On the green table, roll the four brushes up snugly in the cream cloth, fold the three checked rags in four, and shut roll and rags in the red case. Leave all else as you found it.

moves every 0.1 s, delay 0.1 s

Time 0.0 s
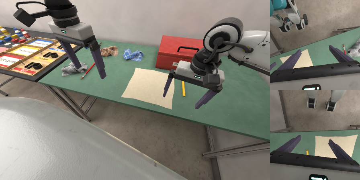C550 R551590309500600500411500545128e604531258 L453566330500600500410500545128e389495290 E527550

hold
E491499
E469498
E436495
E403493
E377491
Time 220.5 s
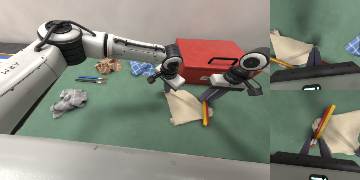C554 R597616315500600500401500512035e633539249 L546612329525595517444500583002e456532309 E506554

L485498500
L485498500e488495502
L485498500e486492501
L485498500e486495501
L484498501e486498501
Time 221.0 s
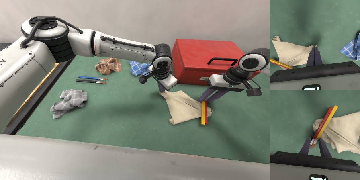C554 R597616316499600501401499512036e633540249 L538611329526595517445500583002e448530311 E506554

L484497501
R502501499499499499500 L483499501
L483498502
L483498502
L484498501
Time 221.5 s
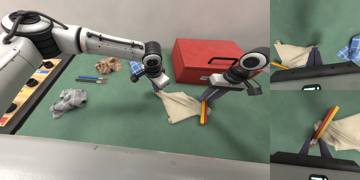C554 R597615316499600500401499512037e632539250 L530609329526595517445500583002e440529311 E506554

L483498501
L484498502
L492498500
hold
L500500499
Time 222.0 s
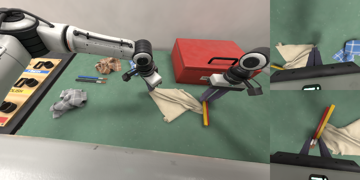C554 R597616315500600500401500512034e633539250 L523608329525595517445500583002e433528310 E506554

hold
hold
hold
hold
hold
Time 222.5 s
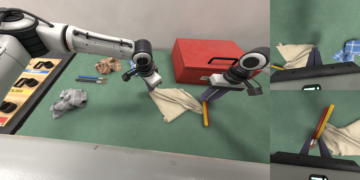C554 R597616315500600500401500511034e632539250 L523608329525595517445500583002e433528310 E506554

hold
hold
hold
hold
hold
hold
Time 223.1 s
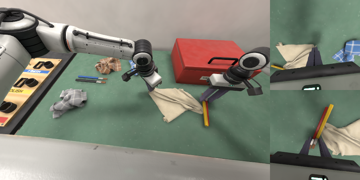C554 R597616315500600500401500511034e632539250 L523608329525595517445500583002e433528310 E506554

hold
hold
hold
hold
hold
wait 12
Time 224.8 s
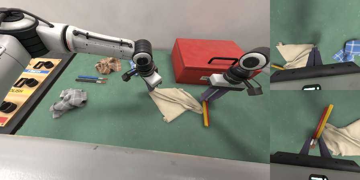C554 R597616315500600500401500511034e632539250 L523608329525595517445500583002e433528310 E506554

hold
hold
hold
hold
hold
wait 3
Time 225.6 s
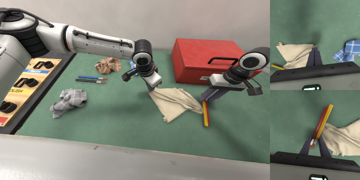C554 R597616315500600500401500511034e632539250 L523608329525595517445500583002e433528310 E506554

hold
hold
hold
hold
hold
hold
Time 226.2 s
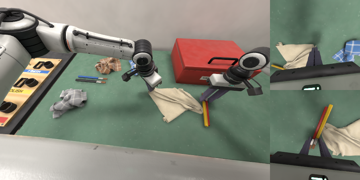C554 R597616315500600500401500511034e632539250 L523608329525595517445500583002e433528310 E506554

hold
hold
L495497500
L490494500
L489493500
L489493499e490494498
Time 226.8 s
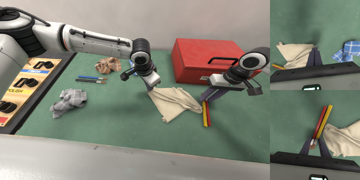C554 R597616315500600500401500511034e632539250 L521607329525595517444500583002e431527310 E506554

L489493500e488491497
L488493500e487493497
L489493499
L489492499
L489493500
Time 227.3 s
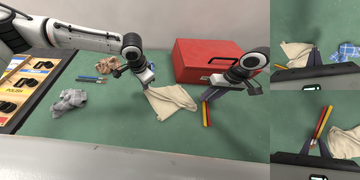C554 R597615315500600500401500511034e632539250 L515603328525595517445500583002e424524309 E506554

L489493500
L488494500
L488494499
L489493499
L490493500
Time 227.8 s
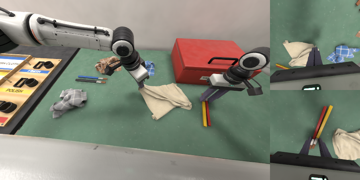C554 R597616315500600500401500511034e632539250 L508599328525595517444500583002e418522307 E506554

L494496500
hold
L500500500
L500500500500500499500
hold
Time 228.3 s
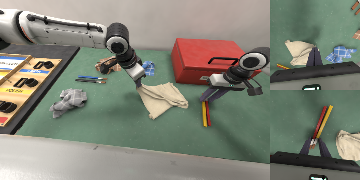C554 R597616315500600500401500511034e632539250 L506597328525595517445500583002e415522306 E506554

hold
hold
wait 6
R500491500 L494491501501501497500
R500483500 L488483502503502495500
R499479500 L486479502504503494500
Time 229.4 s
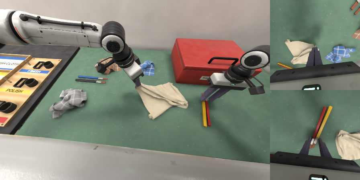C555 R597613315500600500401500511034e632539249 L504595328529594518445501584002e412522305 E506554

R499480500 L486480502504502493500
R498482499 L487480502504502493500e473496484
R496483498500499500500 L487480502504503494500
R493486495500494500500 L487479501503503494500
R489489494500488500503 L486479501503502493500
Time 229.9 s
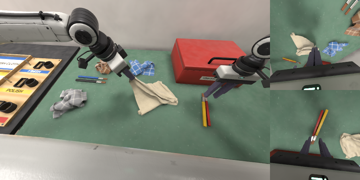C554 R596603315500600500400500510034e633537249 L496584330541588524450500586002e397520297 E506554

R485492492500485500500 L487480502504502493500
R483493491500485500500 L487481502504502494500
R482494491500485500500 L488482502503502495500
R482494491500486500500 L488483501502503495500
R483494490500486500500 L489484501502503496500
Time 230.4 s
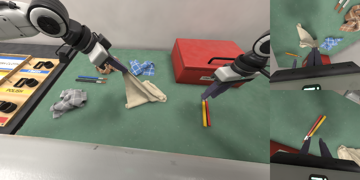C554 R587599310500600501402500482037e633536250 L489573330552581528453500588002e385522286 E506554

R483493490499485500500 L489485501502502496500
R482494491499485500500 L489484502502502496500
R482494491500486500500 L488485502502502496500
R483493490500486500500 L489485502502502496500
R483493490500485500503e498495506 L489484501502503496500
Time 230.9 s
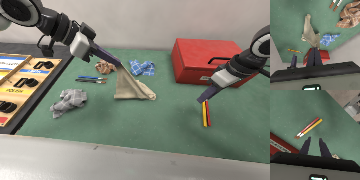C554 R578595305500600501410501456037e632535252 L483564331559575528457500590002e378524278 E506554

R482494491500485500500 L489484501502503496500
R484495492499487500500 L489486501501502496500
R490497495499492501500 L494491501
R497499498500497501500
L501500500501501500500
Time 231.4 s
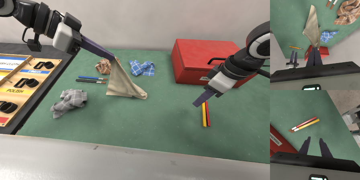C554 R570593301500600500422500438040e630534256 L478558331565571528460501592002e373526272 E506554

R500500500
L499500500500500500500
hold
hold
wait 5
L493505493499501501500
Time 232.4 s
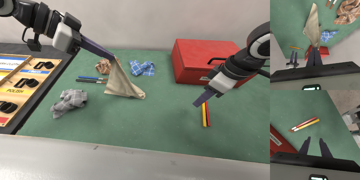C554 R570593301500600500422500438040e630534255 L478558332565571528460500592002e373526272 E506554

L486510486499503502500
L483511484499504503500
L484512484499503503500
L484512484499503503500
L484511483499504503500
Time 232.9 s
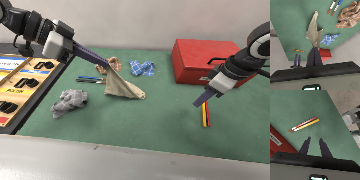C554 R570593301500600500422500438040e630534255 L472563325563574524464500593002e370528265 E506554

L484511484498504504500
L484512484498503504500
L484512484499503503500
L484511483499504503500
L483511484499504503500
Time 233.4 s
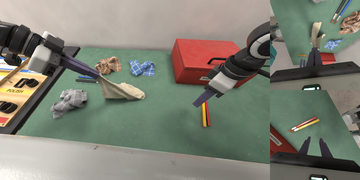C554 R570593301500600500422500438040e630534255 L463569316560578519470500595002e366531256 E506554

L484511484499503503500
L484511484498503503500
L485511485498503503500
L491507491499502502500
hold
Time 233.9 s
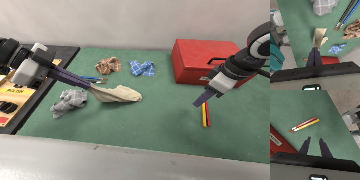C554 R570593301500600500422500438040e630534255 L454575307557581514476500597002e363533245 E506554

L499500500
hold
hold
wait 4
R485500507501496501500
R469500514501492502497
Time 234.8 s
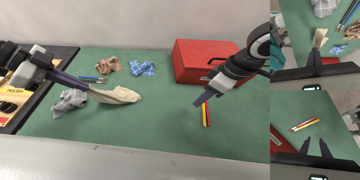C554 R570593301500600500422500438040e630534255 L453576307556582513476500597002e363533245 E506554

R463500517501490503500e483498529 Le500501500
R464500516502489504500
R465499515503490504500
R464500516503490504500
R464500516502490504500
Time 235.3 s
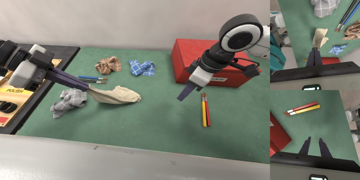C554 R552593309494600503434498425037e621534270 L453575307556582513476500597002e363533245 E506554

R464500516502490504500
R464500516502490503497
R464500516503490503500
R464500516503490504500e476499519
R464500515502490504500
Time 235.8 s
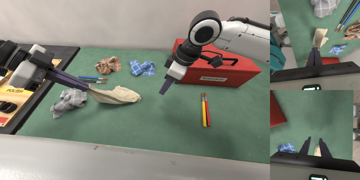C554 R532593318488599504450497413037e608535283 L453575307556582513476500597002e363533245 E506554

R464499515502490504497
R465499516502490504500
R465500516502490503500
R464500515503490503500
R464500515503490504500
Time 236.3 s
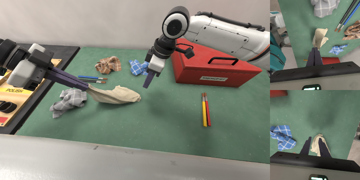C554 R512592326481598504468497405033e593535292 L453575307556582513476500597002e363533245 E506554

R464500515502490504497
R465502515502490504500e471501509
R466504513503491503500e473500507
R469509511502495502500
R470513509
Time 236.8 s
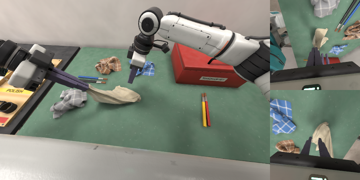C554 R493593334474596503487499401030e577537297 L453575307556582513476500597002e363533245 E506554

R472516508
R473518506
R476518505
R479517504
R485515503
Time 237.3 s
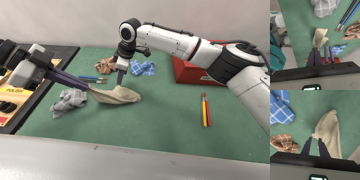C554 R478602338473596503489499401030e561541299 L453575307556582513476500597002e363533245 E506554

R491513502
R496512501
R499512500
R500512500
R500512500
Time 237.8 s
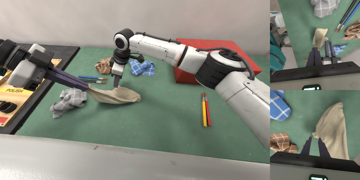C554 R473609339473596503488500401030e556545298 L453575307556582513476500597002e363533245 E506554

R500511500
R500510500
R500506500
R500502500
hold
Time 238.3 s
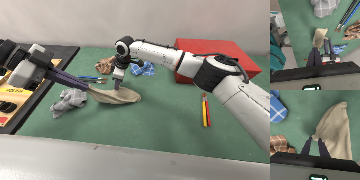C554 R473615339473596503488500401030e556548298 L453575307556582513476500597002e363533245 E506554

hold
R500501500
hold
R500501500
R499501500
hold
R500501500
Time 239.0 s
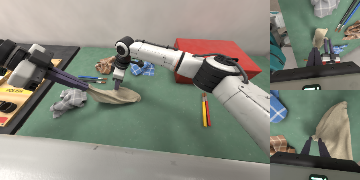C554 R473615339473596503488500401030e555548298 L453575307556582513476500597002e363533245 E506554

R500502500500500500496
hold
hold
hold
R499501500500500500495
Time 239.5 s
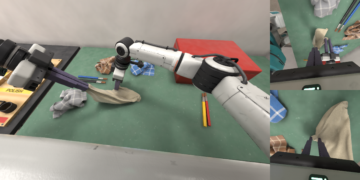C554 R473616339473596503488500401026e555548298 L453575307556582513476500597002e363533245 E506554

hold
R500501500500500500496
hold
R500501500500500500496
hold
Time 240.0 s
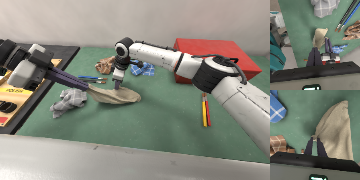C554 R473616339473596503488500401017e555549298 L453575307556582513476500597002e363533245 E506554

R500501500500500500496
hold
R500501500
hold
R500502500500500500497
hold
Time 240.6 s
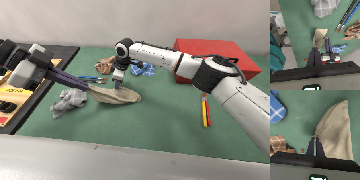C554 R472617339473596503488500401008e555549298 L453575307556582513476500597002e363533245 E506554

R500501500500500500505
hold
R500502500500500500495
hold
R500501500
hold
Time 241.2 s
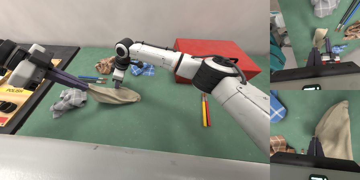C554 R472617339473596503488500401004e555549298 L453575307556582513476500597002e363533245 E506554

hold
hold
R500502500
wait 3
R509491500500501502500 L503496505501500499500
R517481499501501504500 L506492509501500497500
R521476499501501506500 L508490511501501496500
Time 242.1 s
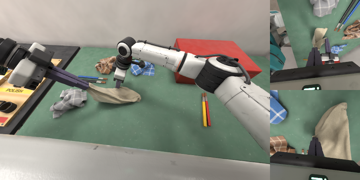C554 R475614339471596504487501401002e558549298 L454574308557581514476500597002e364533245 E506554

R520476498500502505500 L507491511501500496500
R519476498500502505500 L506491510501500496500
R520476498500502505500 L507491510501500497500
R520476499501502505500 L507490511501500497500
R520477499501501505500 L507490511501500496500
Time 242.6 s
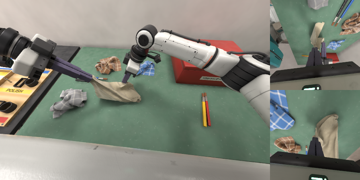C554 R486601338462592507484501401002e576546297 L458569314562577515477500597002e364532250 E506554

R520477498500501505500e527492493 L506491510501500496500
R520476498500502505500 L507491510501500496500
R520476498500502505500 L508489511501500496500
R521476499501502506500 L508489511501500497500e504495509
R523475499502502506500 L510489512501500497500e503493510
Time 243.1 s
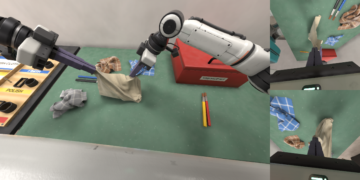C554 R497587337453588510480500402002e591543293 L461563320568572516477500597002e366532255 E506554

R524474499502503507500 L512487512501500496500
R524473500502504508500 L512486512501500496500
R525474500502504507500 L512486513501500496500
R525473500502504507500 L514485513501500496500
R525473500502504508500 L514485513501500496500
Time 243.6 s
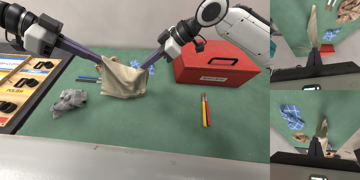C554 R511573337442580517474502404002e606542284 L468556327573567517477500597002e368529261 E506554

R525473500502504508500 L513485513501499496500
R525473500502504507500 L513485512501499496500
R525473500503504507500 L513485512502500496500
R525473500503504508500 L513485513502500497500
R525473500502504508500 L513486513501500497500
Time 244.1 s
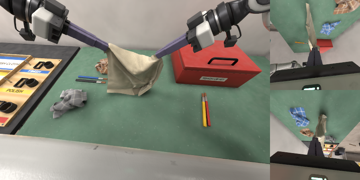C554 R525558337433570526466502406002e618542273 L475548334577561519476500597002e372527269 E506554

R526472500502504507500 L514485513501500496500
R526472500503504507500e515495479 L513485513501500496500
R526473500503504508500e514495478 L513485513501500496500e509492511
R526472500502504508500 L513485512501500496500e509492511
R524474500502504507500 L512486511501500497500
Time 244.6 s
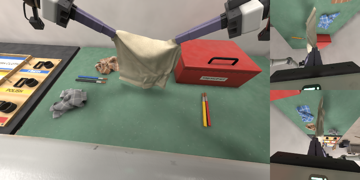C554 R539542337426558535458501409002e627540261 L483539341581555519477500597002e376524276 E506554

R514485500502503504500 L508492507501500498500
L503497503
R500499500500500500500
hold
R500500500
